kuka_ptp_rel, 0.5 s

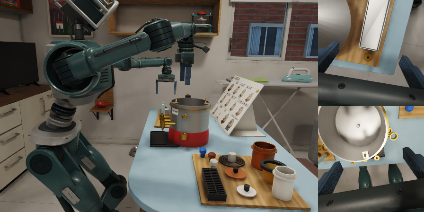R joints 111 15 -93 81 -70 96 -114, 471 -26 295, 0 0 -100, 0 -100 0, 110. L joints 75 68 -70 55 98 -99 68, 459 540 137, -5 -29 -95, -99 16 0, 110. Torso joints 338. Base. Camera 266 -1037 428, 9 97 -24, 100 -9 2

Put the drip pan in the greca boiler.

R: PTP_REL {A1 -2.63, A2 15.53, A3 -2.19, A4 8.50, A5 -4.00, A6 -1.32, A7 0.28}
L: PTP_REL {A1 -8.87, A2 -1.42, A3 -0.24, A4 -1.66, A5 1.10, A6 9.03, A7 -2.84}
L: GRIP(74.0)
